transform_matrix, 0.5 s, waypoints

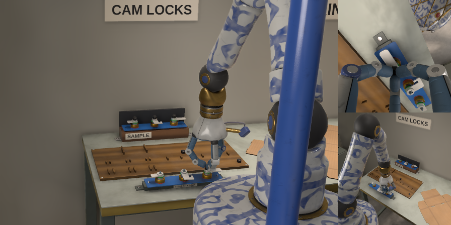R 391 -59 37, 1 0 -100, -18 98 0, 7, tips 0 -12 133, 10 6 133, -9 6 133. Base. Camera -553 733 621, 77 -54 -33, -56 -83 3
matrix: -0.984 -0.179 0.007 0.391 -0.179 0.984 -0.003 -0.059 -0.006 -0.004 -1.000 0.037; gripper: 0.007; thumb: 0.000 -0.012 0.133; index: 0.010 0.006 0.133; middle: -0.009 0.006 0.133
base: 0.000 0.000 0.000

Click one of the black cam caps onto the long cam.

matrix: -0.984 -0.178 0.014 0.391 -0.178 0.984 -0.001 -0.059 -0.014 -0.004 -1.000 0.036; gripper: 0.018; thumb: 0.000 -0.017 0.133; index: 0.014 0.008 0.133; middle: -0.016 0.009 0.133
base: 0.001 0.000 0.000
